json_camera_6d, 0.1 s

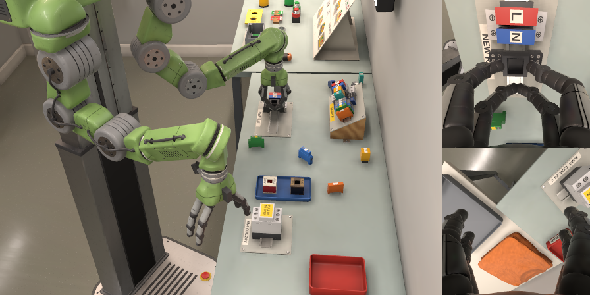R -5 181 1312, 7 79 62, 79 -42 45, 126, tips 18 -74 147, 18 74 147, -18 74 147, -18 -74 147. L 190 -154 1913, 7 78 62, 99 3 -15, 27, tips 18 20 146, 18 -23 146, -18 -3 145, -18 6 145. Base. Camera 1142, -7 -79 -62
{"right": {"position": [-0.005, 0.181, 1.312], "rotation": [-0.607, -0.457, 0.650, 0.792, -0.417, 0.446], "gripper": 0.126, "thumb": [0.018, -0.074, 0.147], "index": [0.018, 0.074, 0.147], "middle": [-0.018, 0.074, 0.147], "ring": [-0.018, -0.074, 0.147]}, "left": {"position": [0.190, -0.154, 1.913], "rotation": [0.139, -0.621, 0.772, 0.988, 0.033, -0.151], "gripper": 0.027, "thumb": [0.018, 0.020, 0.146], "index": [0.018, -0.023, 0.146], "middle": [-0.018, -0.003, 0.145], "ring": [-0.018, 0.006, 0.145]}, "base": [0.000, 0.000, 0.000]}

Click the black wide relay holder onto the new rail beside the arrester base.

{"right": {"position": [-0.005, 0.181, 1.312], "rotation": [-0.607, -0.456, 0.650, 0.792, -0.417, 0.446], "gripper": 0.126, "thumb": [0.018, -0.074, 0.147], "index": [0.018, 0.074, 0.147], "middle": [-0.018, 0.074, 0.147], "ring": [-0.018, -0.074, 0.147]}, "left": {"position": [0.188, -0.154, 1.914], "rotation": [0.140, -0.620, 0.772, 0.988, 0.036, -0.150], "gripper": 0.012, "thumb": [0.018, -0.009, 0.130], "index": [0.018, 0.019, 0.122], "middle": [-0.018, 0.036, 0.115], "ring": [-0.018, -0.033, 0.116]}, "base": [0.000, 0.000, 0.000]}
